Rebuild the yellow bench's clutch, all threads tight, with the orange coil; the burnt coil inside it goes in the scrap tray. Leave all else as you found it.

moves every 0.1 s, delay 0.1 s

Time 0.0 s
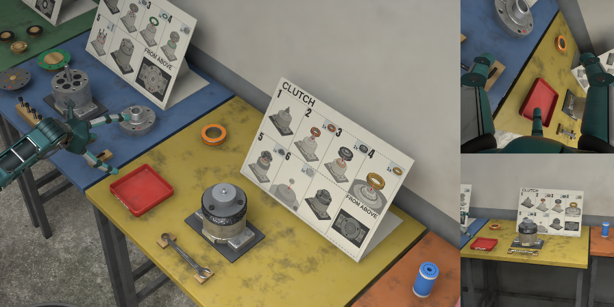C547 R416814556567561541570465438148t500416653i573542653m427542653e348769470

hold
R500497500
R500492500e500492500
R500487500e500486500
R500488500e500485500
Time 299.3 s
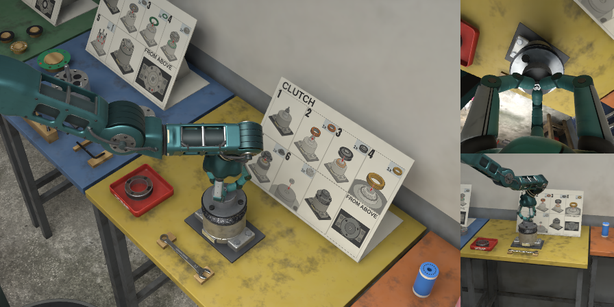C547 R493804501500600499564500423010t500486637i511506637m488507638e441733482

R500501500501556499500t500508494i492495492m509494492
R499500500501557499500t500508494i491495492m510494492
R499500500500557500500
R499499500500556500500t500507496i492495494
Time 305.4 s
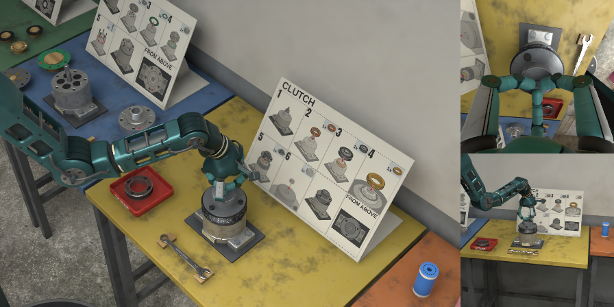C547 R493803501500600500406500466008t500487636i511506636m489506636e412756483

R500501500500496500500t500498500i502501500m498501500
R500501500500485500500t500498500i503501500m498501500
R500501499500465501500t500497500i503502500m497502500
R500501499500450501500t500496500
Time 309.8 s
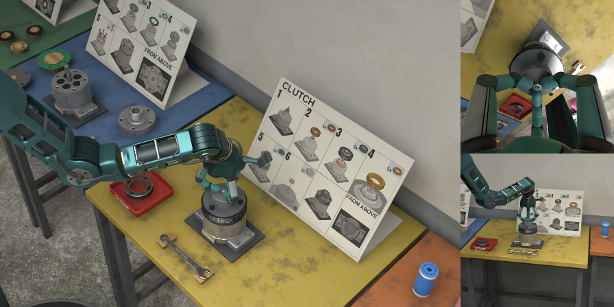C547 R493804501500600499447499415017t500483636i515508636m486508636e417754480

R500500500500444501500t500499501m499501501
R500500500500443500500i501500501
R500500500501444501500
R501499500500446501500
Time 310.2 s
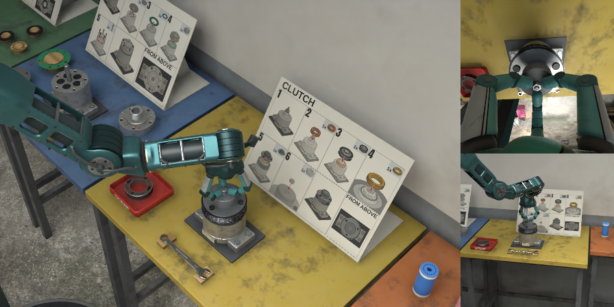C547 R493804501501600499526499403018t500482636i515509636m485509636e430744479

R501499501500449500500
R500499501500466500500
R499499501500486501500
hold
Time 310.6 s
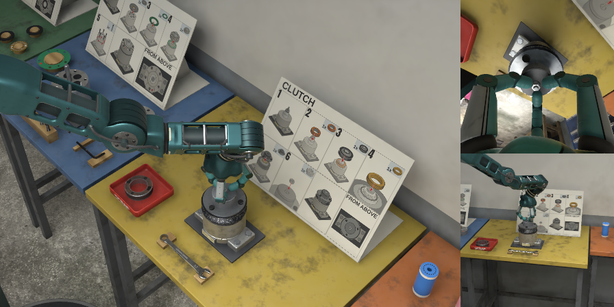C547 R494804501501600500576500435018t500482636i515509637m485509636e443730483

hold
hold
hold
hold
R500501500
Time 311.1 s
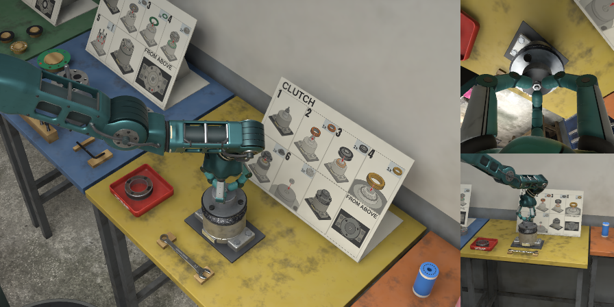C547 R493804501500600500576500435018t500482636i515509637m485509636e444728483

hold
hold
R501500500500501500500t500502500i498499500m501499500
R501500500500503500500t500505500i496497500m504498500
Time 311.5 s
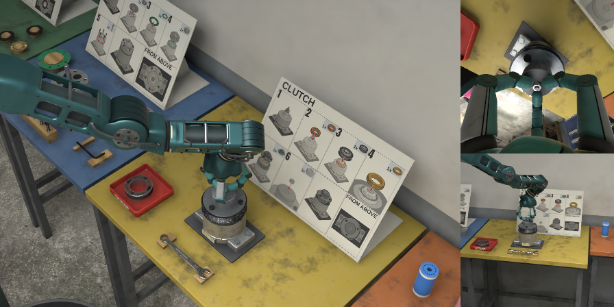C547 R493804501500600500576500435018t500482636i515509637m485509636e444728483

R500500500500504500500t500505500
R499500500500507500500t500505500i495497500m504497500
R500500500500525499500t500499500i495497500m501500500
R501501499500544499500i498499500
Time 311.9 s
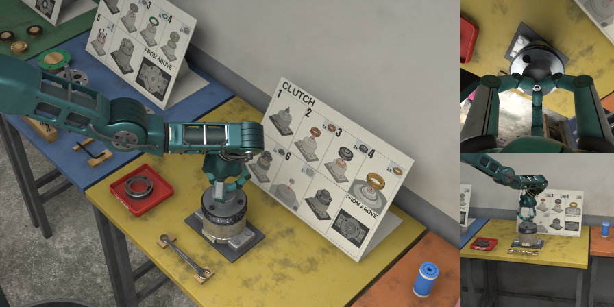C547 R493804501500600500572500431011t500487637i511507637m487507637e443730482

R500501499501554500500t500503497i497498497m505497496
R499501500501555500500t500508495i494497494m509495494
R499501500501556500500t500510494i491495492m511493492
R499500501500556500500
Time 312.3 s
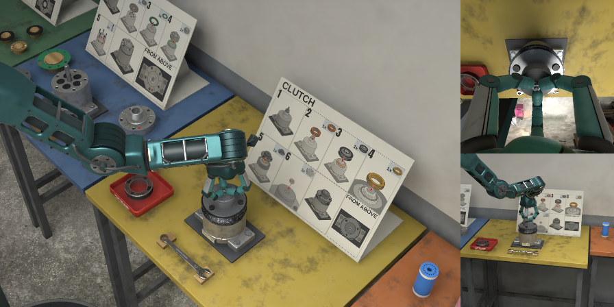C547 R494804501500600500510500400009t500486636i510506636m488507636e430745479

R499499501500556500500
R499500501500556499500t500507496
R499500501500555499500
R500499501500552499500
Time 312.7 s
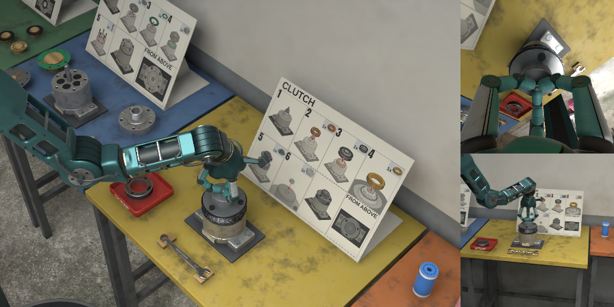C547 R493805501499600500434500425008t500488636i510506636m489506636e417754480

R500499501500533499500
hold
R501500501499502500500
hold
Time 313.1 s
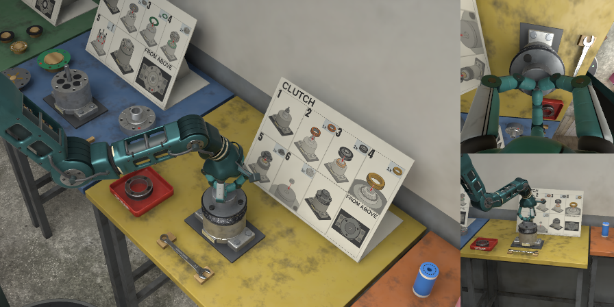C547 R493804501501600501406501466008t500488636i510506636m489506636e412756482

hold
R500500501500498500500t500505497i493496495m507495495
R500500501500497501500t500502499i498498499m503498499
R500500501499496501500t500499500i501500500m499500500
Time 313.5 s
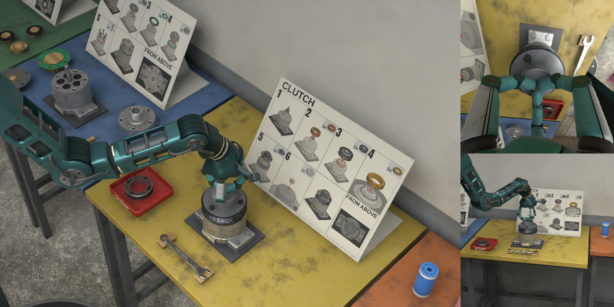C547 R493804501501600501406501465008t500488636i510506636m489506636e412756482

R500500501499492501500t500499500
R500500501500475500500t500498499i501501499m499501499
R500500500500456500500t500498499i501501499m498501499
R501500500500446500500t500496500i502501499m497502500
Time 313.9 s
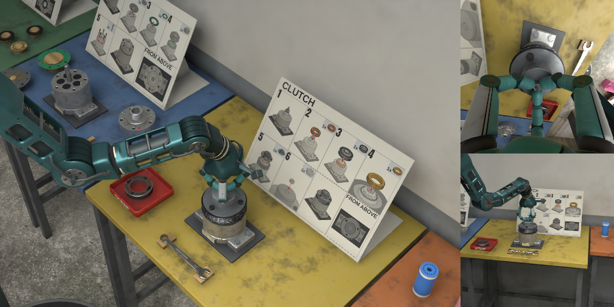C547 R493804501500600500414500449011t500486637i512507637m488507636e413756482

R501500500500444500500i502501499
R501500500500444500500t500498500
R501500500500444500500i502501500
R501499500500443500500
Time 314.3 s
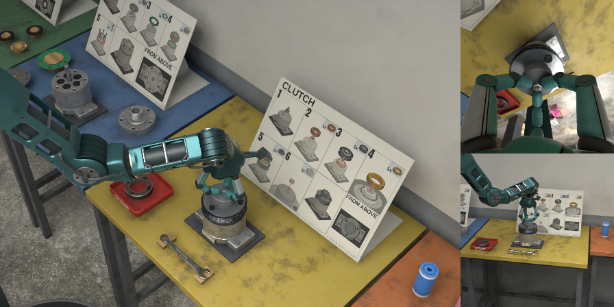C547 R493804501501600500476500403017t500482636i514508636m485509636e423750479

R500499500500444501500
R500500499500447501500
R501500499500450500500
R500499500500466500500
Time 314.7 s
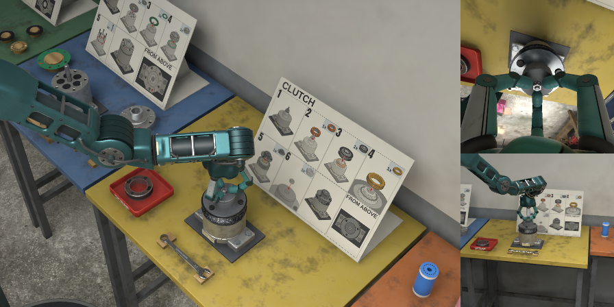C547 R493804501500600500554500416019t500482636i515509636m485509636e438737481

R499499502500486501500
R499500501500497501500
hold
hold
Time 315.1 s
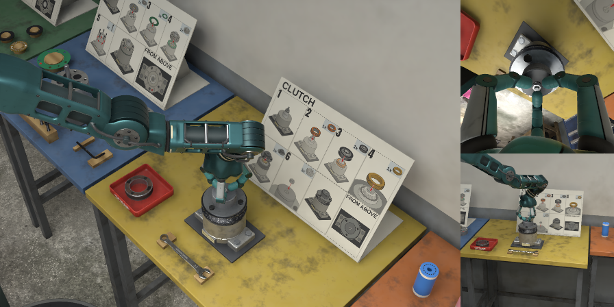C547 R493804501500600500577500436019t500482636i515509636m485509636e444728483

R500500500499502499500t500501500i499499500m501499500
R500500500499503499500t500505500i496498500m504498500
R499500500500503500500
R500500500500507500500i496498500m504498500
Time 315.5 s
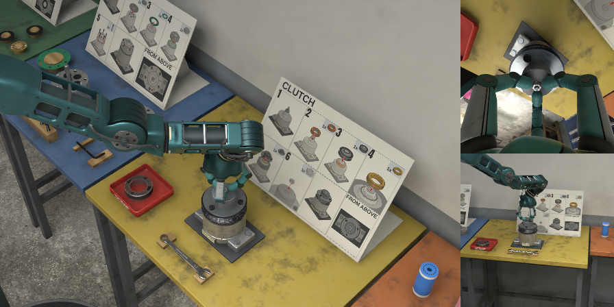C547 R493804501501600499575499434016t500483636i514508636m486508636e443730483

R500500500500525500500i496498500m502499500
R500501500500544500500t500499500i496498500m499500500
R500501499501554500500i499500500m501499499
R499501500501556499500t500503498i497498497m505497496
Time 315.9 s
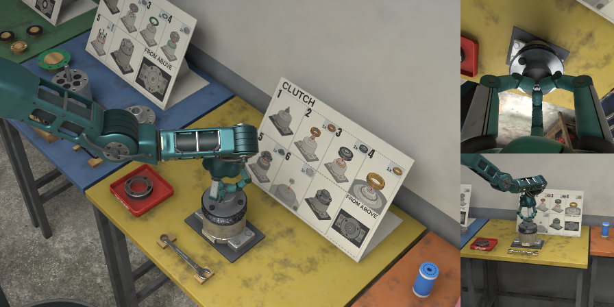C547 R493804501500600499549499413011t500486636i511506637m488507637e437737481

R499501500500557499500t500507496i493496494m509494494
R499500500500557500500t500508495i491495493m511494493
R499500500501557499500i491495493
R499500501500557499500
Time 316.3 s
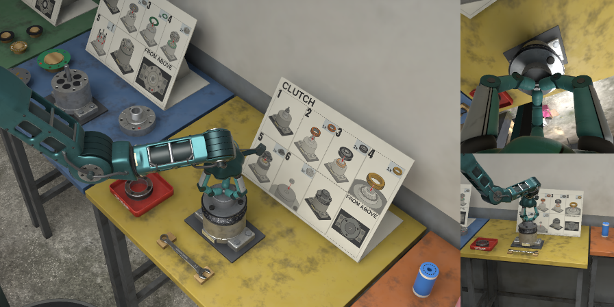C547 R493804501499600499470499405009t500487636i510506636m489506636e423750479

R499500501500556499500
R500500501500552499500
R500500501500534498500
hold
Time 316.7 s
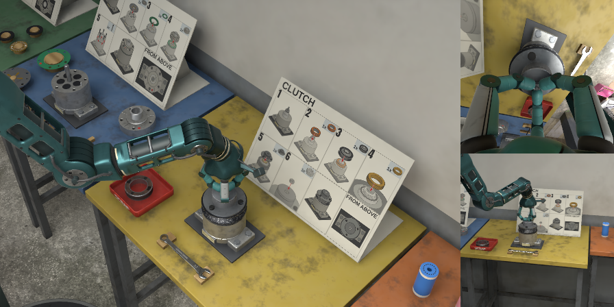C547 R493804501499600500411499455008t500487636i511506636m489506636e413756482

hold
R501500500500500500500
Rt500505497i493496494m507496495
R501500500500499500500t500502499i497498498m502498498
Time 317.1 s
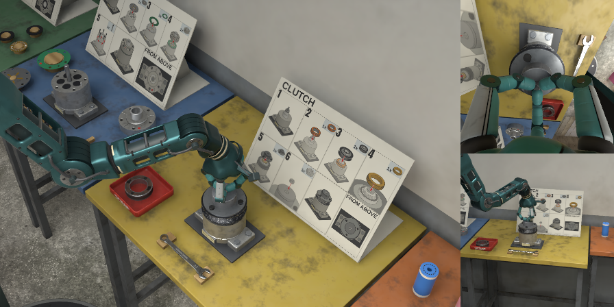C547 R493804501501600500406501466008t500487635i511506636m489506636e412756483

R500500500499497500500t500499500i501500500m499500500
R500500500499496500500t500498500i501501500
R500500500500493500500t500497500i502501500m498501500
R500500500500475501500t500497500i502501500m498501500
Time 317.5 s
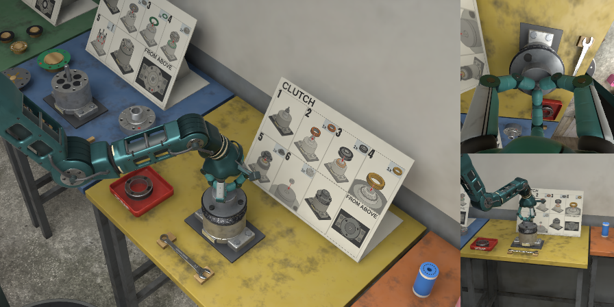C547 R493804501501600499407501463011t500486636i512507636m488507636e412756483

R500500500500456501500i502501500m497502500
R501500500500446500500t500499500m498501500
R501500500500444500500
R501500500500444500500
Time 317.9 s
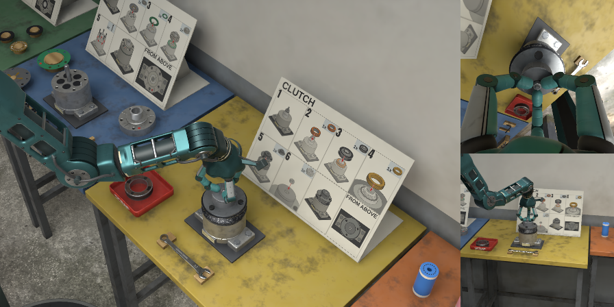C547 R493804501500600499439499421016t500483636i514508636m486508636e417754480

R501500499500444500500
R501499500500444501500i501501500
R501499500500444501500m499501500
R500499500500445501500
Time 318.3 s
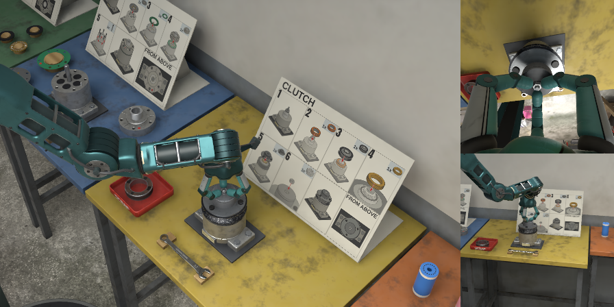C547 R493804501501600499516499401017t500483636i514508636m486508636e430744479

R500500500500449501500
R500499501500466501500t500499501
hold
R499500500500498500500
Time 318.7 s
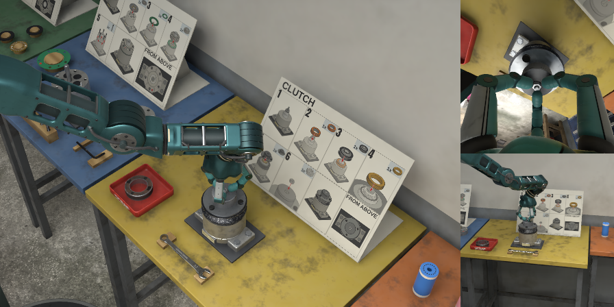C547 R493804501500600500575500434018t500483636i515509636m485509636e443730483

hold
hold
R500500500500502500500t500502500i498499500m502499500
R500500500500503500500t500505500i496498500m504498500
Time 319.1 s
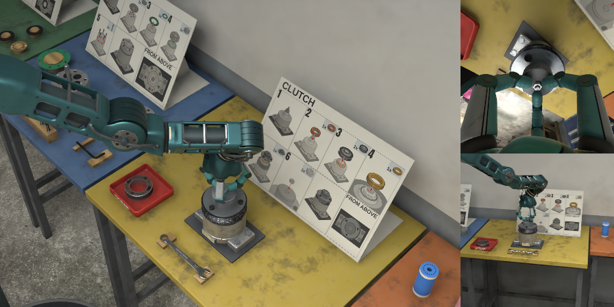C547 R493804501500600500576500436019t500482636i515509636m485509636e443729483

R500500500500504501500
R500500500500507500500t500505500i496498500m504498500
R500500499500525500500t500504500i496498500m504498500
R500501499500544500500t500500499i499500500m501500500
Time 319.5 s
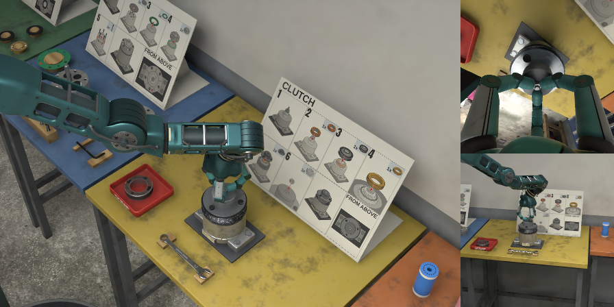C547 R493804501500600500572500431011t500487637i512507637m488507637e442731482

R500501499500554500500t500502497i496498497m504498497
R500501499500556500500t500506495i492496494m507496494
R500501500500556499500t500508495i490494492m510494492
R499501500500556499500
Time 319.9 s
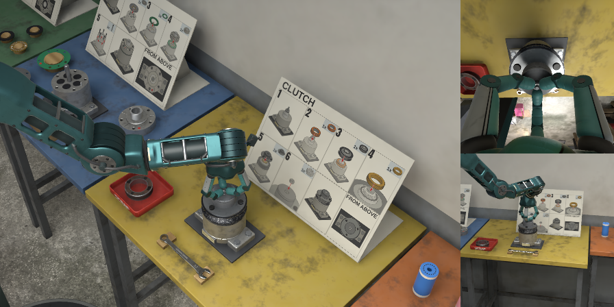C547 R493804501499600499510499400009t500487636i511506636m489506636e430745479

R499501500500556499500
R499501500500556499500
R499501500500556499500
R500501500500553499500
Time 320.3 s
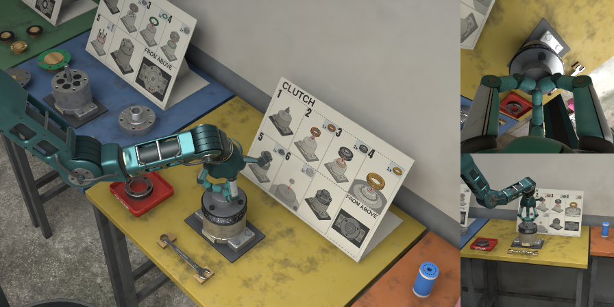C547 R493804501499600499434499425008t500488636i510506636m489506636e417754480

R500500500500534499500
hold
hold
R500500500500500500500t500504497i494496495m506496496
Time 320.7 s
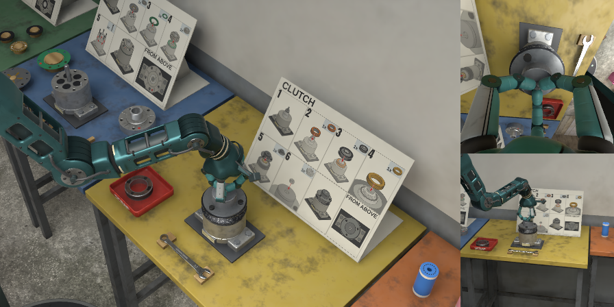C547 R493804501500600500406500466008t500488636i510506636m489506636e412756483

hold
Rt500503498i495497496m504497497
R500500500500499500500t500501499i498499499m502499499
R500501500500497500500t500499500i501500500m499500500
R500501500500496500500t500499500i501501500m499501500
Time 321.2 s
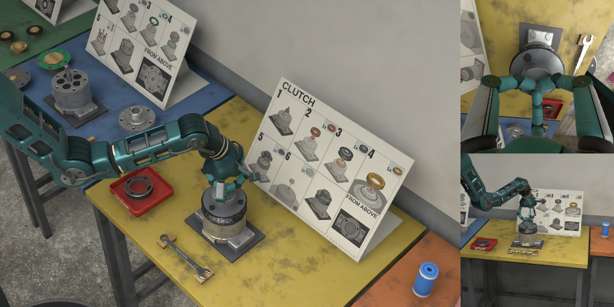C547 R493804501500600500406500466008t500487636i511506636m489506636e412756483

R500500500499493500500t500498500i502501500m498501500
R500500500499475500500t500497500i502501500m498501500
R500501500500456501500t500496500i503502500m497502500
R501500499501446501500m498501500
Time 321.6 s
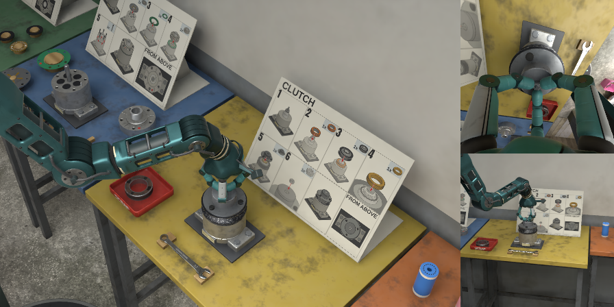C547 R493804501500600499414499449013t500485636i512507636m487507636e413756482

R501499500501444500500
R501500500501444500500
R501500500500444500500
R501499500500444500500
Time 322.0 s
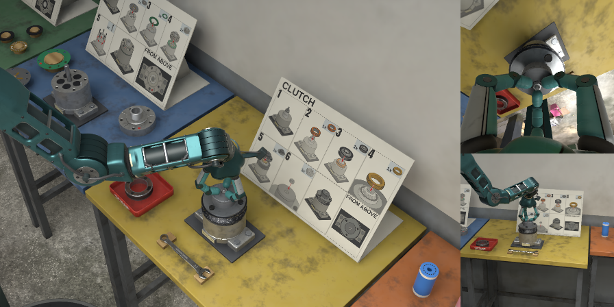C547 R493804501500600499476499403018t500482636i515509636m485508636e423750479

R500499500500445500500
R500500500500446501500
R501500500500449501500m499500500
R500499501501466501500
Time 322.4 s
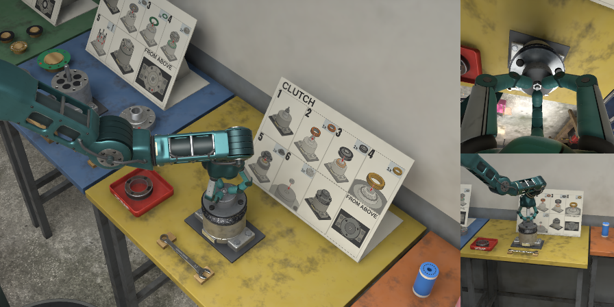C547 R493804501501600499553499415018t500482636i515509636m485508636e437737481

R499499501500486501500
hold
R500500499500500500500
hold
